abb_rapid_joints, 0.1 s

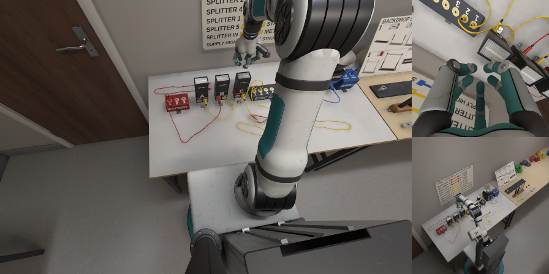R joints 10 24 95 -4 51 -75, 644 -116 978, 16 -9 -98, 39 92 -2, 31, tips 0 -24 146, 22 -7 146, 14 19 147, -13 19 146, -22 -7 146. Torso joints 614. Base. Camera 6 175 1539, 44 -7 -90, -17 -99 0
MoveAbsJ [9.9,23.5,95.5,-4.3,51.0,-74.8], vmax, fine, tool0;
g_MoveTo 30.6;
Set_thumb [0.0,-23.7,146.3];
Set_index [22.0,-6.9,146.2];
Set_middle [13.6,18.9,146.6];
Set_ring [-13.4,18.5,146.2];
Set_little [-22.1,-7.2,146.3];
Set_torso [613.5];
Set_base [0.0,0.0,0.0];

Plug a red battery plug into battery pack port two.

MoveAbsJ [9.9,23.2,95.8,-4.3,50.9,-74.8], vmax, fine, tool0;
g_MoveTo 31.0;
Set_thumb [0.0,-23.8,146.4];
Set_index [22.3,-7.1,146.1];
Set_middle [13.7,19.3,146.6];
Set_ring [-13.7,18.7,146.3];
Set_little [-22.4,-7.2,146.4];
Set_base [35.1,-25.9,0.0];
